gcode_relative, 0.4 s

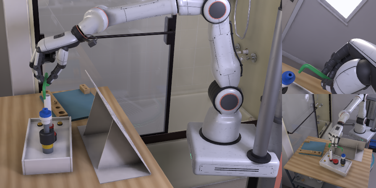R 742 84 307, 26 1 -97, 95 18 26, 6, tips 21 52 176, 33 80 177, 9 79 177, -15 60 80, -31 60 73. Base. Camera 402 1439 886, -1 -91 -42, -100 -1 4

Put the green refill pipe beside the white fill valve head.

G91 G1 X-1.7 Y14.6 Z-17.0 A0.7 B-1.0 C-0.2 S0.0
